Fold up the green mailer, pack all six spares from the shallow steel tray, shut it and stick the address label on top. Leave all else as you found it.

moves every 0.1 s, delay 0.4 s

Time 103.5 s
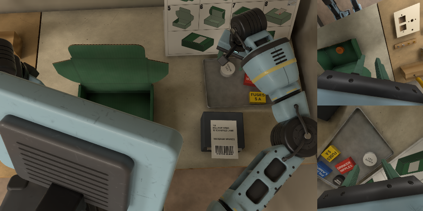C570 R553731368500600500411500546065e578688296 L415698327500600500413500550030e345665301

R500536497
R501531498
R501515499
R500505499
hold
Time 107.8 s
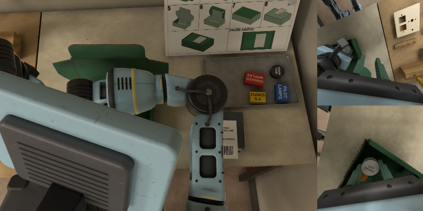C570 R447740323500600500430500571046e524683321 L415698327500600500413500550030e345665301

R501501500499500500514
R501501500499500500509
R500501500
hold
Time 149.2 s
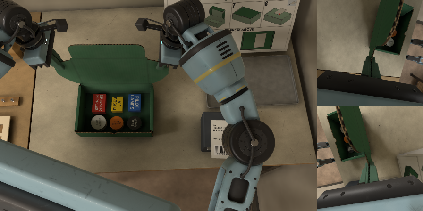C570 R497703353476597492504510599002e544670290 L428703352524597490500490401002e375666293

R493499485500543497500 L507499486501456503500
R491500486500543497500 L510499487502456503500
R489500488501544497500e502483492 L512499488503456503500
R487500489502544498500e496481494 L513499489504457502500
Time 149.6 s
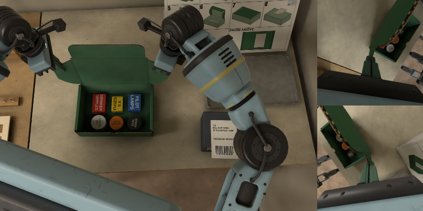C570 R496703349478597501539507592002e550669288 L428703349522597500536492407002e369664290

R486501489502543499500e491482496 L514500491504457501500
R485502491503543500500 L515501493505457500500
R486503492505540501500 L515502493508460499500e518488498
R491507488512525502500 L510505489514475499500e499498498
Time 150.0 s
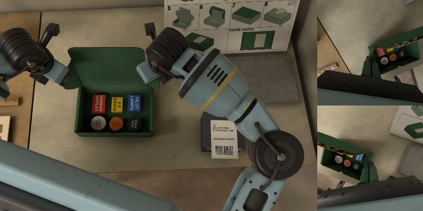C570 R493703344489598518588502548002e555663283 L432703343512598516586498450002e365655285

R496510483518508502500e518504493 L505508485520492499500e483504497
R499514480522501501500e524514495 L502512481524500500500e479508498
R500517480524500501500e520518498 L502515481526501501500e484512502
R500520482525499501500e514517500 L502518482526501501500e491518508
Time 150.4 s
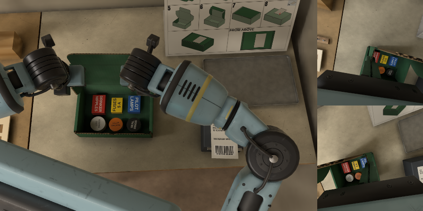C570 R487704340504595531599499489002e550656282 L437704339497595530600500509002e372647282

R500522484524499500500 L501520484526500501500e499525514
R500525486524500500500 L501522487526500501500e508528518
R500524488522500500500 L502521490524500501500
R500516493512500501500 L502513494514500501500
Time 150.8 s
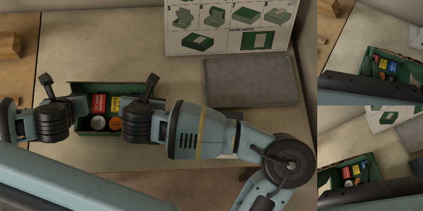C570 R487709332505576565599505487002e559659279 L437709331497577564599495510002e364650282

hold
R499504500498499500500
hold
hold
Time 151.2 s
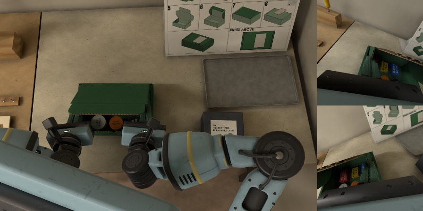C570 R487717326504546588599509490002e558665282 L437717325498548588599490508002e367660288

R499504500498499500514
R499504500498499500511
R500503500498500500500
hold
R500499499498500500500
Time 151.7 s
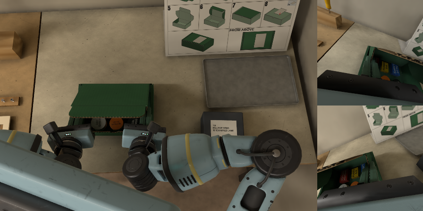C570 R487717326504545589599509490002e557667283 L437718325498546589599490508002e368661289

R501493490490497498500
R502485479482494497500
R502481474476496499500
R502480476475499500500e512490487
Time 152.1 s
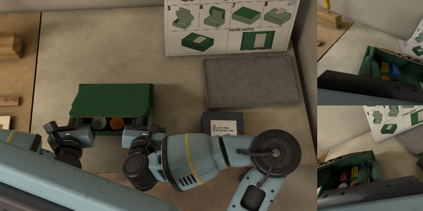C570 R486718326504547588599509490013e557667283 L437718325498547588599491507002e368661289

R510483482484499500500e517499487
R519490488493499502527 L500501501500500500500
R520494495489496515500
R515495500481493529500
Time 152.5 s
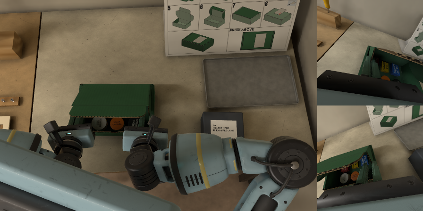C570 R487713318501567575600505494013e562661277 L438718325498547588599491507002e368661289

R514495502477493535500
R513494503475495537500
R511492504474497537500e524529471
R510491505473497537500
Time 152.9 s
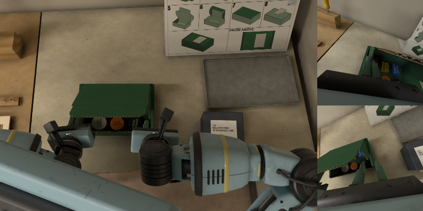C570 R493708312491580559599514496036e575665268 L438718325499547588599491507002e368661289

R504490506473498537500
R498490507474499536500
R493490506474499536500
R492491505474498536500
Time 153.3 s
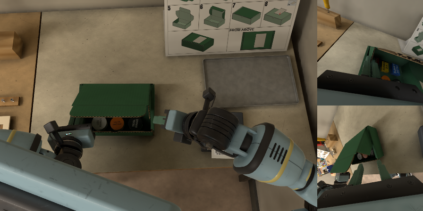C570 R499705313443578527578562488040e590681253 L438718325498547588599491507002e368661289

R491492505474498536500
R490493505475498534500
R494496503484499521500
R497499501494499507500
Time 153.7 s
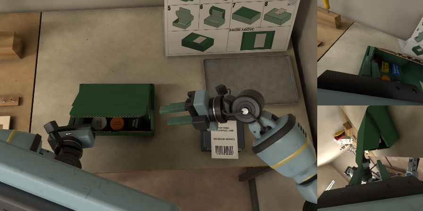C570 R499701315408540501536584460040e592691251 L438718325498547588599491507002e368661289

hold
hold
hold
hold
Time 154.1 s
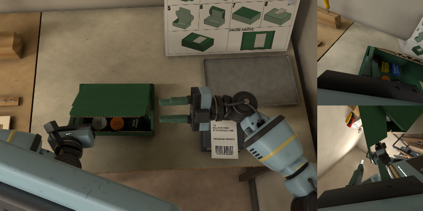C570 R495698317400494494499575434040e590702254 L438718325498547588599491507002e368661289

R499501499
hold
hold
hold
Re501493500
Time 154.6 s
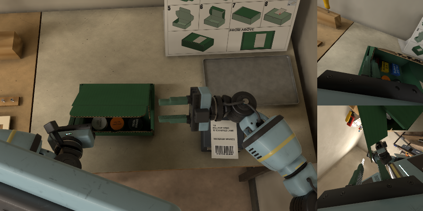C570 R495698317400493494499574433040e590702255 L438718325498547588599491507002e368661289

Re501487501
Re500487502
Re500488501
Re500487501
Re500486501
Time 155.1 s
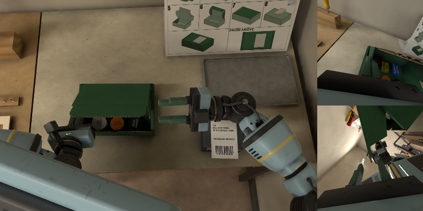C570 R495698317400493493499574433040e590700255 L438718325498547588599491507002e368661289

Re499486502
R499500500e499486502
Re498486503
Re499488501
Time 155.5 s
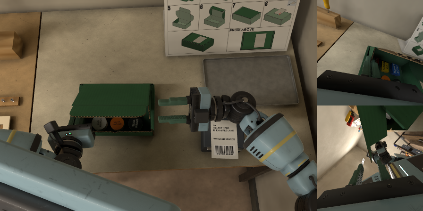C570 R495698317400493493499574433040e590695255 L438718325498547588599491507002e368661289

hold
hold
hold
hold
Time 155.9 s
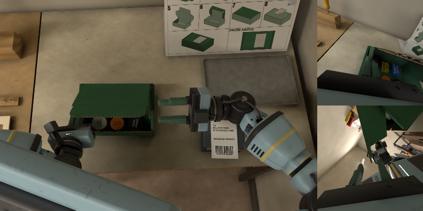C570 R495699317400493493499574433040e590689256 L438718325498547588599491507002e368661289

R482500501500491508490
R467499502500484515500e470511544
R471500502499488511500
R485499501500496504470
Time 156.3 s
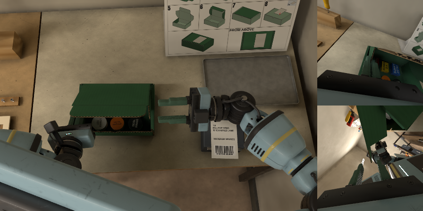C570 R495698317400493493499574433040e590688256 L438718325498547588599491507002e368661289

R495499499
hold
hold
hold
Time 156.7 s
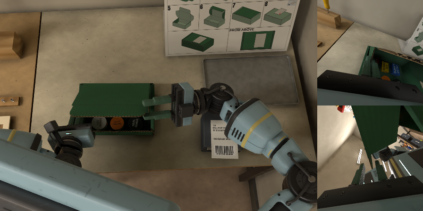C570 R484698318405479478500574433023e581691268 L438718325498547588599491507002e368661289

hold
L500501500500500500515
L500501500500500500511
hold
hold
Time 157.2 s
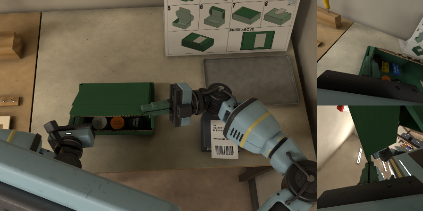C570 R484698317405479478500574433002e581691269 L438718325498547588599491507002e368661289

L500496494495501501500
L500489484486504502500
L500483477478505501500
L500479475474503500500e482490487
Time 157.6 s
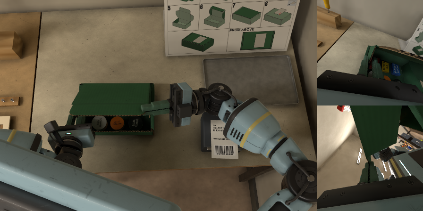C570 R484698317405479478499574433002e581691269 L438718325498547588599491507013e368661289

L495481478479501500500e483499492
L485487484490500500500
L473491500490500500540
L463490521480501500540
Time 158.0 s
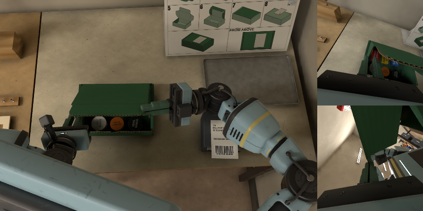C570 R484698317405479478499574433002e581691269 L437711316500570571600495504013e361656284

R500502500505500500500 L468492535474502500540
R500505499514500500500 L485495540476503500536
R500506497521500500500 L498498541479503501500
R501507497522501500500 L506501537481502501500
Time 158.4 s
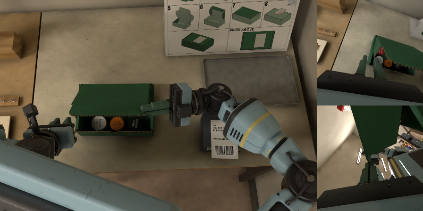C570 R484698317405479478499574433002e581691269 L429707315500582558600497504027e353658281

R501506498521501500500 L514505531483502501500
R500506498521500500500 L520508526484502501500
R500505498522500500500e499497501 L524510523485501501500
R500507499527501500500e500497500 L536515521491500500500
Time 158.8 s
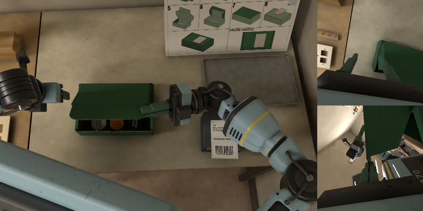C570 R484700316405485474500587451002e580691269 L423705332501597525600499501070e352663283

R500508499530501500500e501499499 L548521518497500500500
R500506499520500500500e501500499 L554524517
Re500499500 L551524515
L531521504
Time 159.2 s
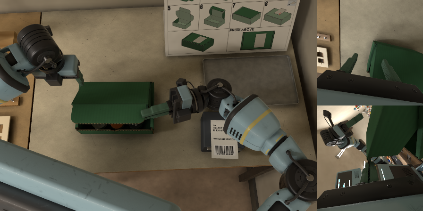C570 R484703315405494470500598481002e580691270 L433708343500600500600500499070e372666292

R500501500504500501500 L510516493
R499507499517501501500 L499510492
R499513499532501500500 L499505496
R501515501538501500500 L501503498
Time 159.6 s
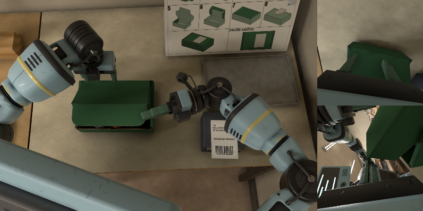C570 R484705315405502470500600504002e580691269 L455719348500600498600500499070e397672296

R501514502537501501500e506501493
R501514503537501501500e506501493 L500503499
R500515503537502501500e508505490 L500504499
R500515504536502501500e507506491 L500504498
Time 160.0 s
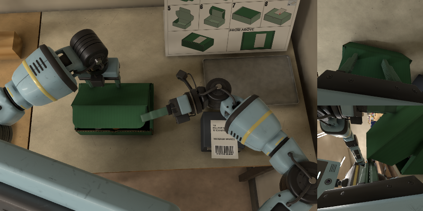C570 R483708315405511471500593536002e581692269 L456722346500600500600500499070e396674296

R501515504534501501500 L500504498
R501516502528501501500 L500505498
R500516499521501501500 L501506498
R500515498514501501500 L501506498
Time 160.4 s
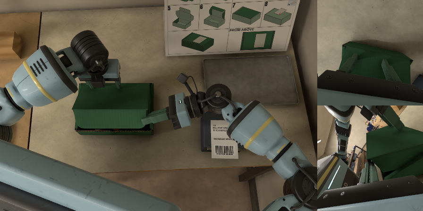C570 R484715316405525481501561580002e583693266 L456723345500600500600500499070e396674297

R500513497509501501500 L501506499
R500508499
R500502500
hold
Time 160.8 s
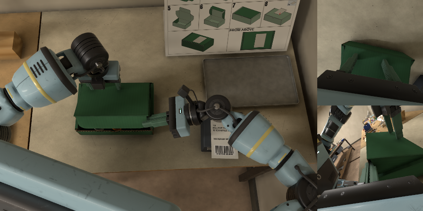C570 R484723315405531492501525597002e586697261 L456724344500600500600500499070e395675297

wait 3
R501500501
R501500502
hold
hold
R500499499495501501500
R500498498490501501514
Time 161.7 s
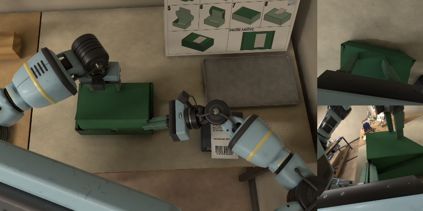C570 R484725315405531493501522597002e587698261 L456725344500600500600500499070e395675297

R500499499493501501507
L500503499
R500501501499500501500
hold
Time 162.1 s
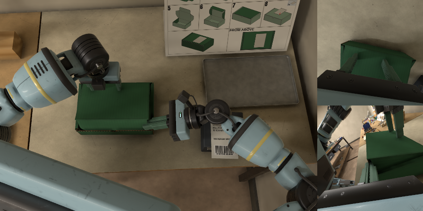C570 R484725315405531492501526597002e587698261 L456725344500600500600500499070e395675297

hold
hold
hold
R501500499
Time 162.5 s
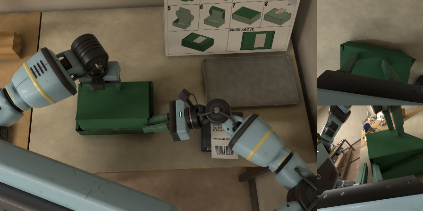C570 R484724314405529491500532595015e586698261 L456725345500600500600500499070e394675297

R506497499
R513494500
R518491501e507493490
R519490501 L499503501
R515483502 L499508501
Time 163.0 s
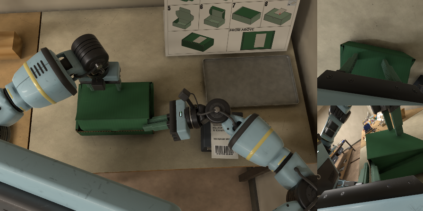C570 R484725314405529491501532595008e586698261 L456725344500600500600500499070e394675297

R513477503500501500500 L499513500
R511477508498506503500 L499513501
R511479514496513506500 L499506502
R510483519493518508500 L499490502
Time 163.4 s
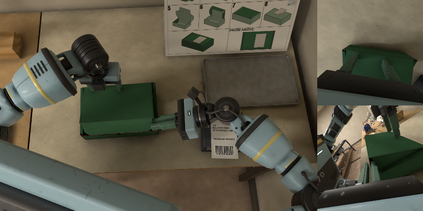C570 R491721314405529491501532595008e589696258 L456725344501600500600499499070e394675297

R510485521490521509518 L498473502501499501460
R511486521488523511500 L494459502501496500500
R512487521486524514500 L486457502501492500500
R509490521483525515500 L470471505500490500500
